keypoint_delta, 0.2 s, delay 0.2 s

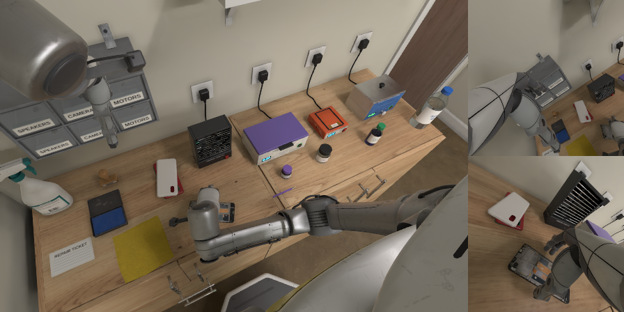R -77 855 343, 0 100 1, 5 -1 100, 83, tips 11 2 134, 26 101 135, 6 100 136, -11 43 71. L -217 357 321, 0 100 0, 43 0 -90, 104, tips 9 10 133, 25 -112 135, 6 -113 135, -11 -113 131. Camera 882, 2 84 55, 100 -2 0

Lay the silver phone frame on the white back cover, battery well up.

R500510501499499495499499504t500500500i500500500r500500500 L500500500500500499500500499
